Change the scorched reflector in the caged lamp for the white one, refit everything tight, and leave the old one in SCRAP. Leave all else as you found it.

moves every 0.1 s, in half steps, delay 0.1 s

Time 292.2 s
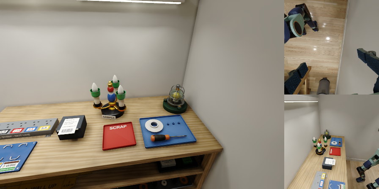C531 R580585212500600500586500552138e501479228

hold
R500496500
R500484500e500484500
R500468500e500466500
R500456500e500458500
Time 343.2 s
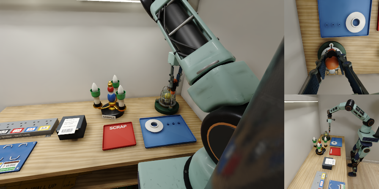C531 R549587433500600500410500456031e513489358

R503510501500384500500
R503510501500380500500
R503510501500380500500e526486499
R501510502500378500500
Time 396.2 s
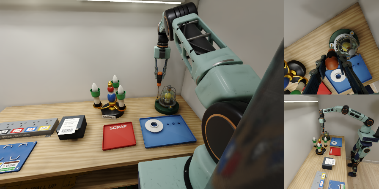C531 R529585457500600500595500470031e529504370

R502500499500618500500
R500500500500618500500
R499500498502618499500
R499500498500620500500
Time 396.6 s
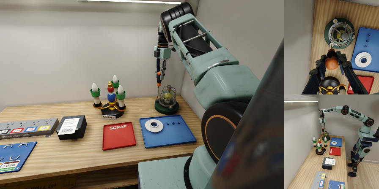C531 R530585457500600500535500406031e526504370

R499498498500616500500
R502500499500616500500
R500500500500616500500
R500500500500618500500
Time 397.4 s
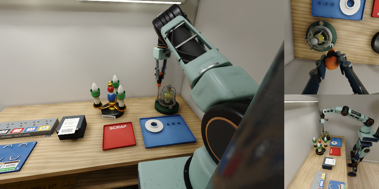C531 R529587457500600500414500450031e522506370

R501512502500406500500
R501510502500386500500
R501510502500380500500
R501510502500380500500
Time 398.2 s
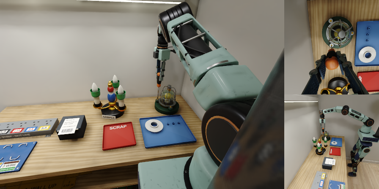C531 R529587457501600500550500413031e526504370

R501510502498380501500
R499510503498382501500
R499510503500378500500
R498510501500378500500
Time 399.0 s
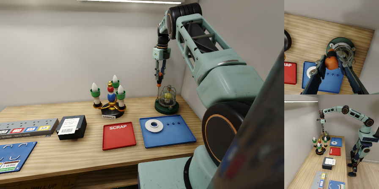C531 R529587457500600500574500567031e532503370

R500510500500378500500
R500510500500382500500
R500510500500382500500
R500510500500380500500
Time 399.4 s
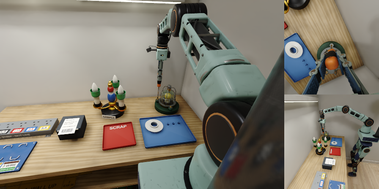C531 R529587457500600500494500600031e535502370

R501508502498388501500
R501498502500428500500
R500490500500482500500
R500488500500544500500
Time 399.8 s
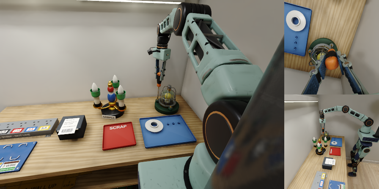C531 R529587457500600500436500577031e538502371

R500492500500592500500
R501498502500614500500
R501498502500618500500
R499498503500616500500
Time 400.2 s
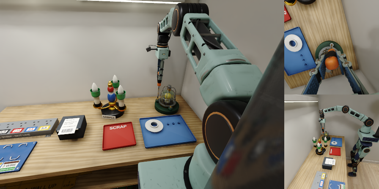C531 R529585457500600500510500600031e535502371

R500500500500616500500
R502502499500618500500
R500500500500618500500
R500500500500618500500e479504498
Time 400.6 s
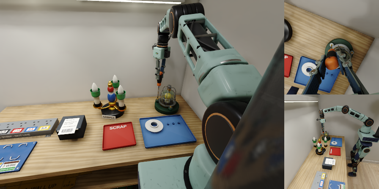C531 R529585457500600500583500555031e533503370

R503500501500618500500
R502498499500618500500
R502498499502618499500
R500500500502616499500
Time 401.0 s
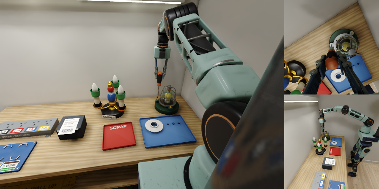C531 R529585457500600500598500480031e530504370

R500500500500618500500
R500500500501618502500
R502500499501618502500
R501498497500616500500
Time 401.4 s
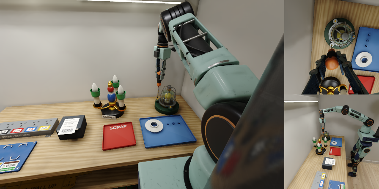C531 R530585457500600500546500411031e527504370

R499500498500618500500
R499500498500618500500
R499500498500618500500
R500500500500616500500
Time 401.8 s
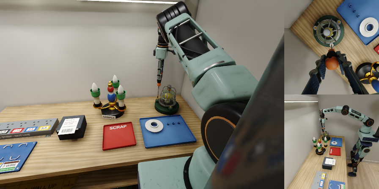C531 R530585457500600500460500408031e524504370

R498500501500610500500
R500500500500570500500
R500500500500524500500
R499500498500504500500
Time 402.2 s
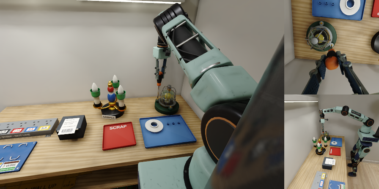C531 R529585457500600500413500450031e523506370

hold
R500498500
R500500500
R500510500
R500520500500492500500
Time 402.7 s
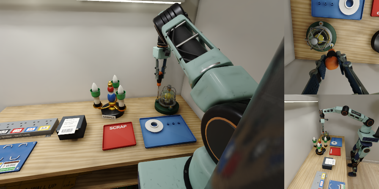C531 R529585457500600500413500451031e522506370

R500516500500452500500e498504501
R502512499500406500500e501500502
R501510502500386500500
R501510502500380500500
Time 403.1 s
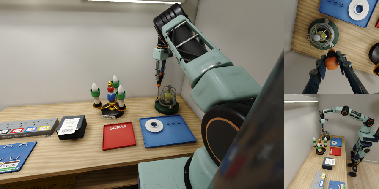C531 R530587457500600500445500417031e523505370

R501510502498380501500
R502510504498382501500
R501510502500382500500
R501510502500382500500
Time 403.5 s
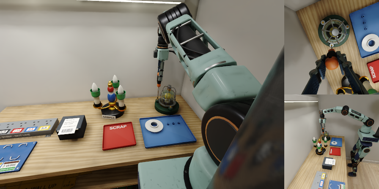C531 R530587457500600500530500405031e526505370

R501510502500382500500
R501510502500380500500
R499510503500380500500
R499510503500380500500
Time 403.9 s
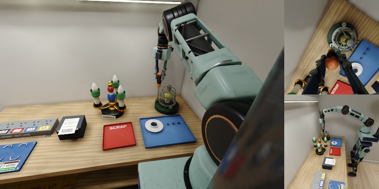C531 R529587457500600500593500463031e529504370

R499510503500380500500
R499510503500380500500
R498510501500382500500
R498510501500380500500
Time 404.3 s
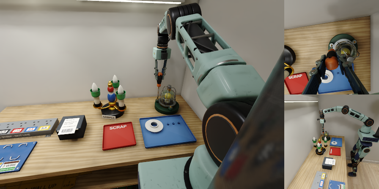C531 R529587457500600500587500550031e533503371

R500510500500380500500
R500510500500380500500e509496500
R500510500500382500500e509496500
R500510500500380500500e513498500
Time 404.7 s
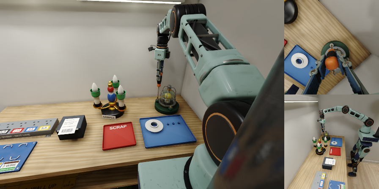C531 R529587457500600500527500596031e534503371

R500510500500382500500e516498501
R500508500498388501500e515500500
R500498500500428500500
R500490500501482502500
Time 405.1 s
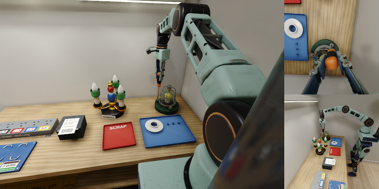C531 R529587457501600500444500583031e537502371

R501488502501546502500
R501492502501592502500
R500498500500612500500
R501498502500618500500
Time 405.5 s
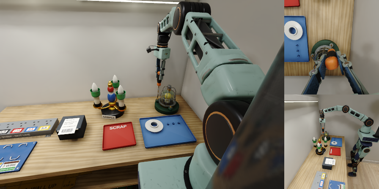C531 R529585457500600500476500597031e536501370

R501498502500618500500
R501500502500618500500
R501500502500618500500
R501500502500618500500
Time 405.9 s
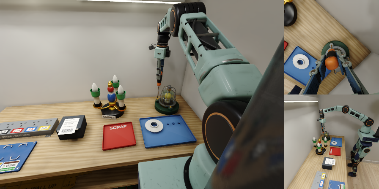C531 R529585457500600500551500586031e534502370

R502500499501616502500
R502500499501618502500
R502500499500618500500
R502500499498618501500
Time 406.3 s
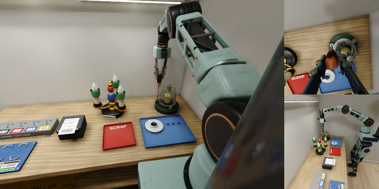C531 R529585458500600500599500513031e531502370

R499500498500618500500
R502500499500618500500
R502500499500618500500
R502500499501618502500e481502498
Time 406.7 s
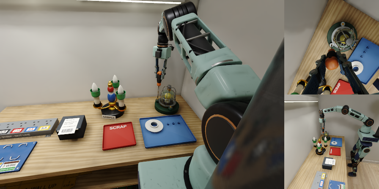C531 R530585457500600500565499424031e528504370

R499498498500618500500
R499500498500618500500
R499500498500618500500
R501500497500616500500
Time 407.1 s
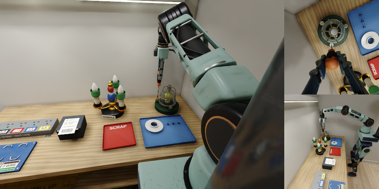C531 R530585457500600500480500402031e525505370

R499500498500618500500
R497502499500610500500
R498510501500568500500
R500518500500516500500
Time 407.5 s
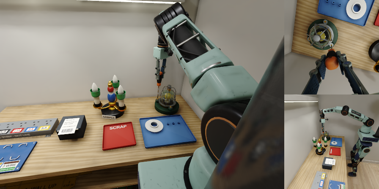C531 R529585457500600500415500447031e522506370

R502514499499456498500
R500512500500408500500
R503510501500386500500
R503510501498382501500
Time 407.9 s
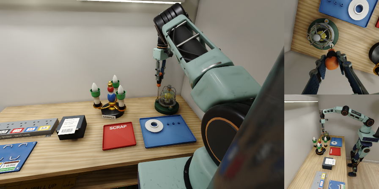C531 R529587457500600501444501417031e524505370

R502510504497382499500
R501510502499382498500
R503510501500384500500
R503510501500382500500e508498503
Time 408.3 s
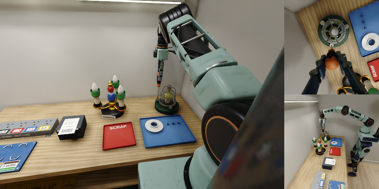C531 R529587457500600500517500401031e526505370

R502510504500380500500
R499508503499382498500
R499508503500382500500
R501510502500384500500
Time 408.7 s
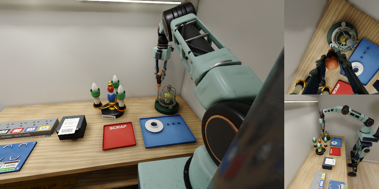C531 R529587457500600500587500451031e529504370

R499508503500382500500
R499508503500382500500
R499508503500382500500
R500508500500382500500
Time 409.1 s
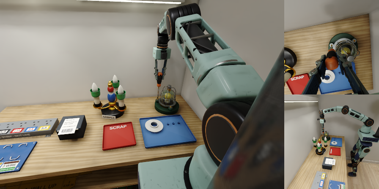C531 R529587457500600500594500535031e532504371

R498508501500384500500
R500508500500382500500
R500508500500382500500
R500508500500382500500
